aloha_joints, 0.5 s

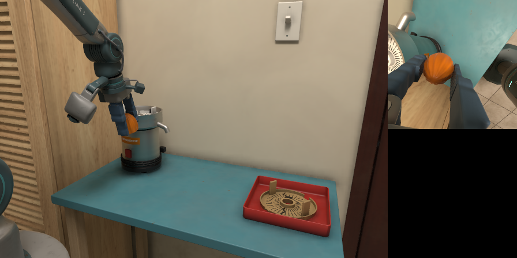R joints 5 5 123 0 37 -95, 490 -40 191, 26 -2 -97, -97 -1 -26, 55. Torso joints 43. Camera -249 -461 439, 92 26 -28, 27 -96 0
[0.087, 0.088, 2.140, 0.002, 0.650, -1.664, 0.61, 0.043]

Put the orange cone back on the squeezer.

[0.067, 0.195, 1.764, 0.001, 0.881, -2.345, 0.50, 0.043]
